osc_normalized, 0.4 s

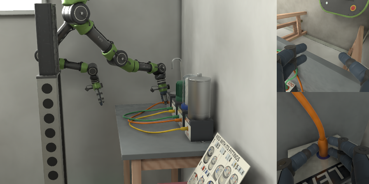R 627 126 919, 19 41 -89, -4 91 41, 14, tips 0 -15 144, 12 17 147, -12 15 146. L 191 190 916, 24 -44 -86, -4 88 -46, 59, tips 0 38 145, 12 -37 147, -12 -38 146. Base. Camera 250 -2349 1519, 8 98 -21, 100 -8 -2

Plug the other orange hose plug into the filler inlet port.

[-0.006, -0.001, 0.023, 0.000, 0.000, 0.000, 0.30, 0.000, -0.121, 0.008, 0.000, 0.105, 0.002, 0.000, 0.111, 0.001, 0.000, 0.000, 0.000, 0.000, 0.000, 0.000, 0.06, 0.000, 0.000, 0.000, 0.000, 0.000, 0.000, 0.000, 0.000, 0.000, 0.000, 0.000, 0.000]
